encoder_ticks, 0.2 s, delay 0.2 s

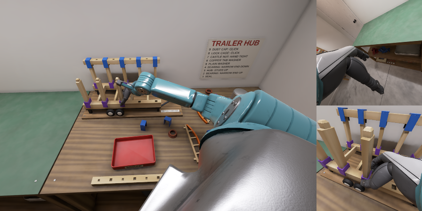R joints 20 51 -15 101 30 -61 88, 554 -396 94, 41 42 -81, 62 -78 -9, 30, tips 15 21 124, 22 66 125, 3 66 124. L joints 51 74 -32 117 65 -78 35, 471 378 241, 0 0 -100, -100 0 0, 96, tips 15 12 123, 21 -106 124, 4 -106 125. Torso joints 362. Base. Head -54 44. Camera 98 -67 563, 42 -59 -69, -81 -58 0
2277,2625,1878,3202,2384,1355,3047,30,15,21,124,22,66,125,3,66,124,2629,2895,1679,3379,2792,1165,2451,96,15,12,123,21,-106,124,4,-106,125,362,0,0,2048,1429,2543

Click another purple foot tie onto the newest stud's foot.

2254,2667,1913,3240,2424,1338,3049,53,15,12,124,22,78,125,3,80,125,2628,2895,1679,3379,2791,1165,2451,96,15,12,123,21,-106,124,4,-106,125,362,0,0,2048,1430,2543
